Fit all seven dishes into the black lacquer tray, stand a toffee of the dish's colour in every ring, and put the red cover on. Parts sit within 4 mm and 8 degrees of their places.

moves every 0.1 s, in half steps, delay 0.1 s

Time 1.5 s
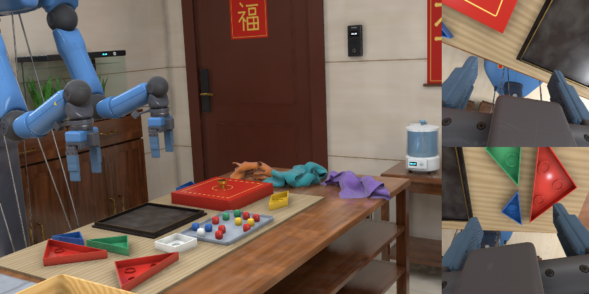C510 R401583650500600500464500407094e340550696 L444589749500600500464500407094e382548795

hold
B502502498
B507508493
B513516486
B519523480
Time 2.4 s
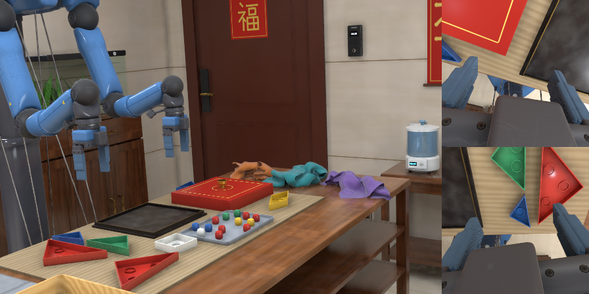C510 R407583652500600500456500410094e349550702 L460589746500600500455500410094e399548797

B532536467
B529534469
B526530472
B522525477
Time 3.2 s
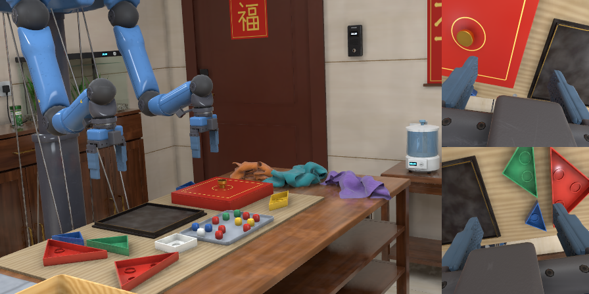C510 R416583652500600500443500418094e367550711 L482589738499600500443500418094e431548798

hold
hold
hold
hold
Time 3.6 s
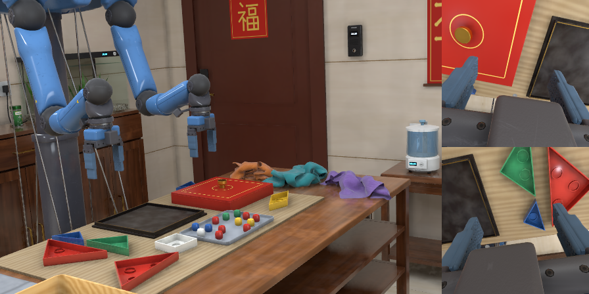C510 R414583652500600500443500418094e367550711 L480589738500600500443500418094e431548798

R502512496500500500460
R496528490500500500460
R492554480500500500460
R492578470
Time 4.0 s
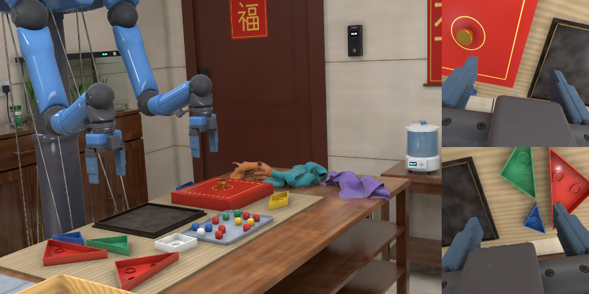C510 R415587651500600500443500418094e367550711 L481589739500600500443500418094e431548798

R493594464
R493600462500502500460
R495596464498502500460
R495586466498500498467
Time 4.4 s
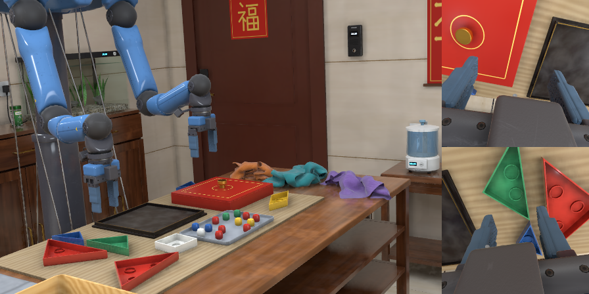C510 R413608643500600501443500418047e367549708 L481589738500600500443500418094e431548798

R494562476
R496536484
R498516492498500500500
hold
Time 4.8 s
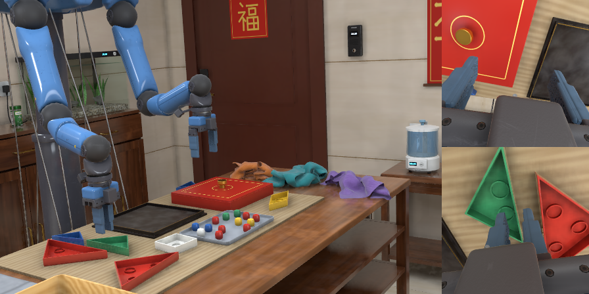C510 R412620638500600500443501418021e368546704 L481589738500600500443500418094e431548798

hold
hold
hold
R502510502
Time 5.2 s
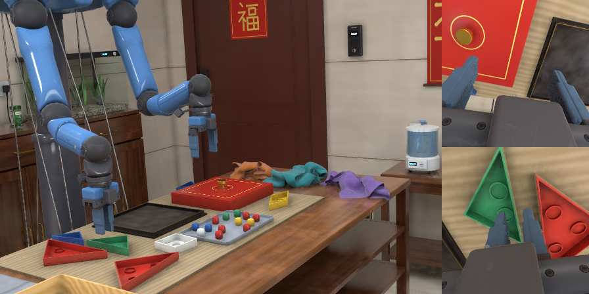C510 R413620638500600500443500418021e369546703 L481589738500600500443500418094e431548798

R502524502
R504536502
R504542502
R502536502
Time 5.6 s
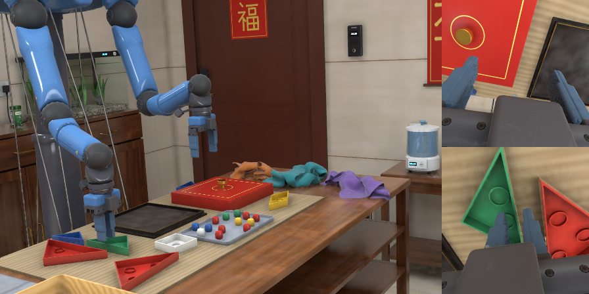C510 R413627639500600500443500418021e370546702 L481589738500600500443500418094e431548798

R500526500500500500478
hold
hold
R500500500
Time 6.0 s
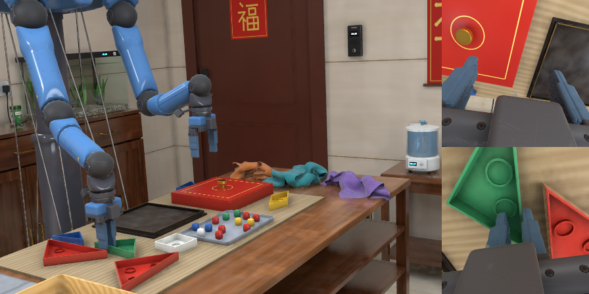C510 R413631639500600500443500418012e371544700 L481589738500600500443500418094e431548798

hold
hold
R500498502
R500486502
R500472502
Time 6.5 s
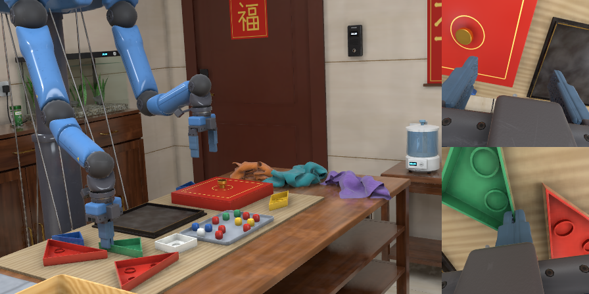C510 R413631639500600500443500418002e371544700 L481589738500600500443500418094e431548798

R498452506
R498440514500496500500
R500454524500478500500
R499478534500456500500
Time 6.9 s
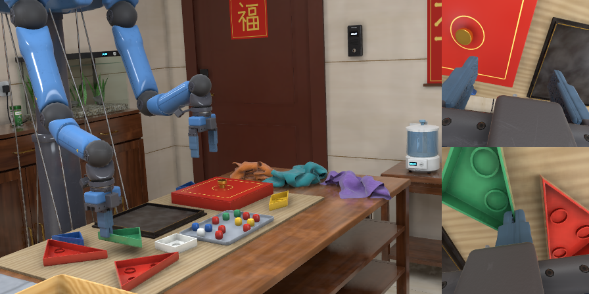C510 R413622640500600500444500417002e369547704 L481589738500600500443500418094e431548798

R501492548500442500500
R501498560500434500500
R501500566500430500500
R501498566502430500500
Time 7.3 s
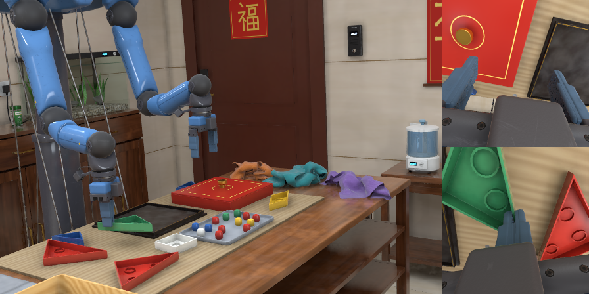C510 R413619650500600500482500402002e365551713 L481589738500600500443500418094e431548798

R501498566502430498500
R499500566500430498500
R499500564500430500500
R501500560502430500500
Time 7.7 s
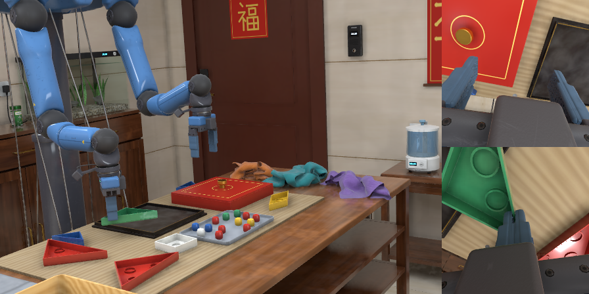C510 R414619665500600500535500406002e359554723 L481589738500600500443500418094e431548798

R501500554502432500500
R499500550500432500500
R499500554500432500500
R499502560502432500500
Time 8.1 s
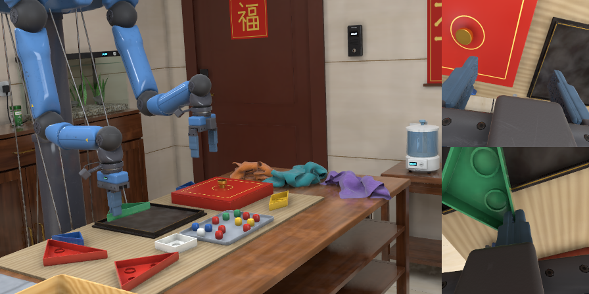C510 R414619677500600500578500437002e354555730 L481589738500600500443500418094e431548798

R501502570502432500500
R501502580502432498500
R499504574502438498500
R499504560500446500500
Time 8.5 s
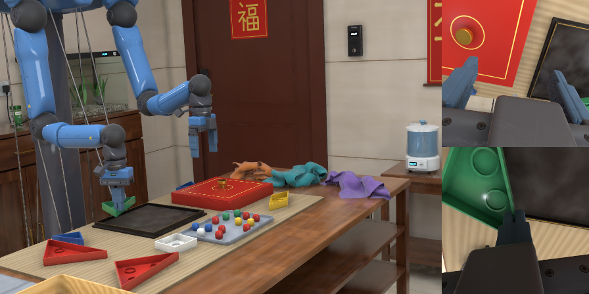C510 R414620692500600500599500484002e348556736 L481589738500600500443500418094e431548798

R499502542500460500500
R502502524502474500500
R500502512502488500500
hold
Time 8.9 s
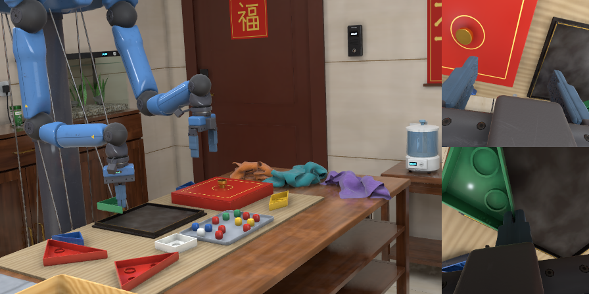C510 R414621702500600500599500516002e343556739 L481589738500600500443500418094e431548798

R500498500
hold
hold
hold
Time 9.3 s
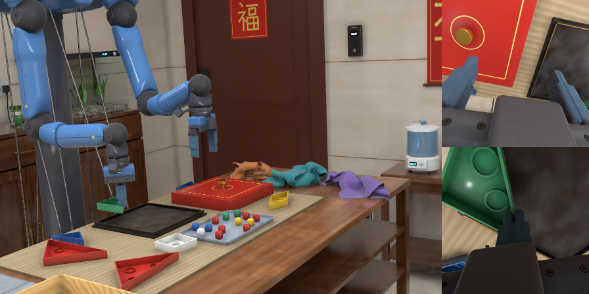C510 R414621702500600500598500518002e343556739 L481589738500600500443500418094e431548798

hold
R498498500
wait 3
R502500490
R504498476
R507498460
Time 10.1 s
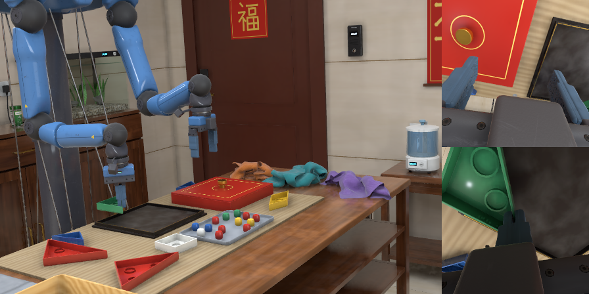C510 R414621701500600500598500517002e343556739 L481589738500600500443500418094e431548798

R509498448
R509498454
R504498470498500502500
R500498488
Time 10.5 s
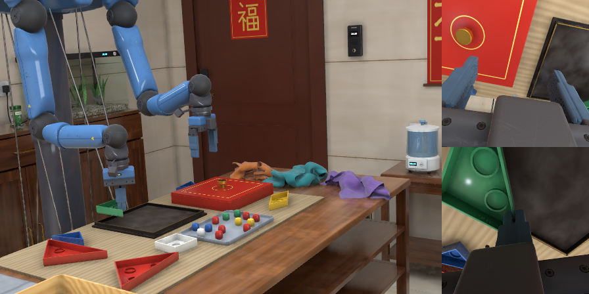C510 R416621692500600500598500517002e349556735 L481589738500600500443500418094e431548798

R500496498
hold
R500498500
R500500500
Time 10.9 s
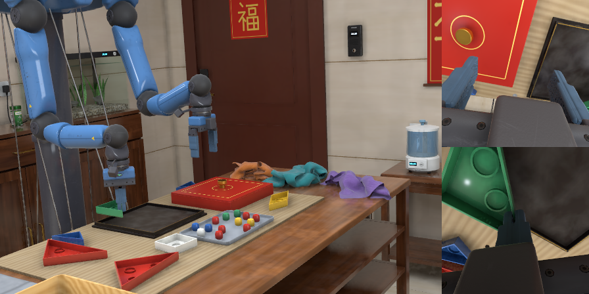C510 R416620690499600499598501517002e350556735 L481589738500600500443500418094e431548798

R500506500
R502514500
R502518500
R500518502
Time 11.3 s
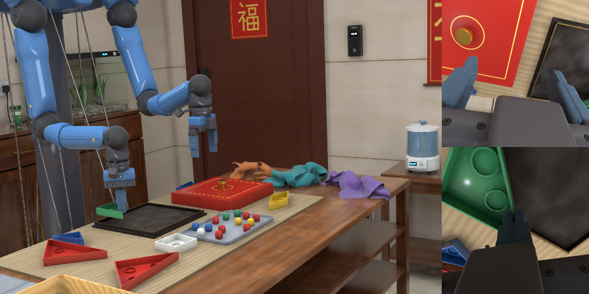C510 R416622690499600499598501517002e350556735 L481589738500600500443500418094e431548798

R498518502
R498518500
R498516500
R498512500
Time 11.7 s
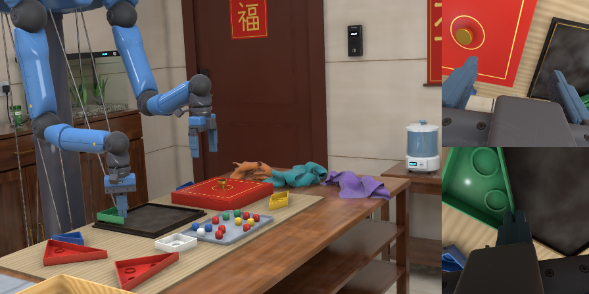C510 R416626690499600499598501517002e351556734 L481589738500600500443500418094e431548798

R498510500
R496508500
R498504500
R498502500500500500510
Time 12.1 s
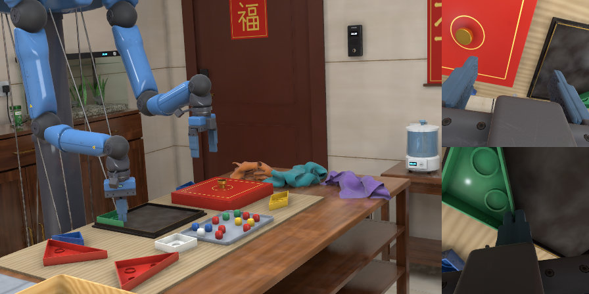C510 R416629690499600499598501518002e351556734 L481589738500600500443500418094e431548798

R500500500500500500507
hold
hold
hold
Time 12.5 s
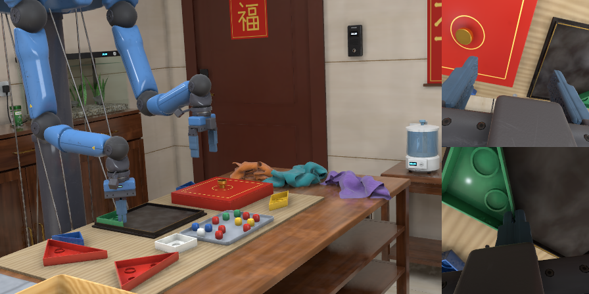C510 R416629690499600499598501518009e351556734 L481589738500600500443500418094e431548798

hold
hold
hold
R498488502 L496504508500496500460
R498474500 L494512520500490500460
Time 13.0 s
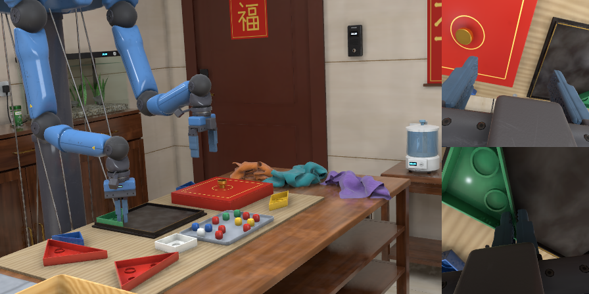C510 R415629690499600499598501517009e351556734 L481589738500600500443500418094e431548798

R496450498 L487522538500482500460
R492430494500502500500 L481530554500474500500
R480426486500516500500 L475542572500468500460
R464432475502532500500 L473548582500462500460
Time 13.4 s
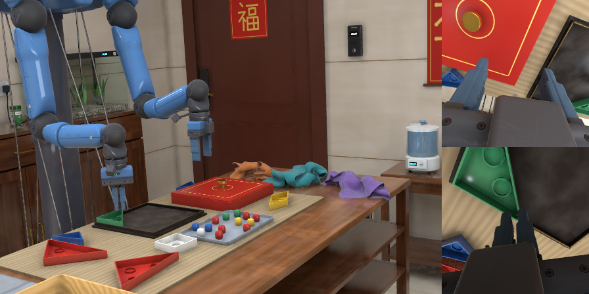C510 R414617689500600499599501515009e349556735 L478595748500600500457500410062e426551804

R451438463502546500500 L471550584500460500467
R439442453500556500500 L471550584500460500500
R435446449500562500500 L471550584500460500500
R435448449500562500500 L471550584502460498500
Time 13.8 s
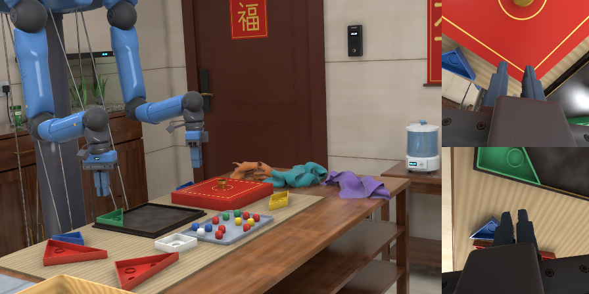C510 R403604680500600500598500479009e347556737 L471606767500600500487499401022e415556819

R437456453500562502500 L471552584502460498500
R439464453500564502500 L473550582500460500500
R435472449500560500500 L475544574500466500500
R431480445500556500500 L479536562500472500500
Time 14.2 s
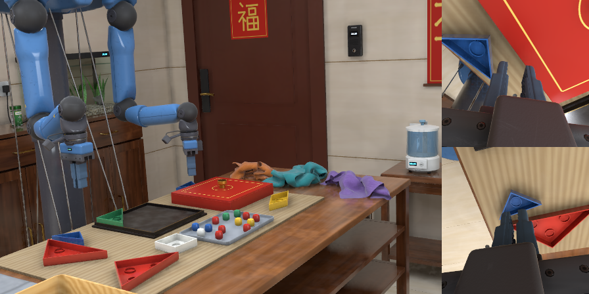C510 R389595670501600500577499437009e347556736 L465617785500600500517500401022e402556830

R437490451500550502500 L485526542502480500500
R449496459500542502500 L492516524502488500500
R464500471500530502500 L496506512500494500500
R478502484500518502500
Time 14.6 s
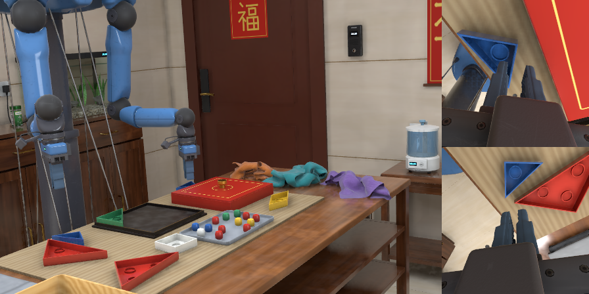C510 R376592660501600500551500414009e348556732 L463622793500600500530500405022e395555834

R490500494500508500500
L500500500
hold
R500500500
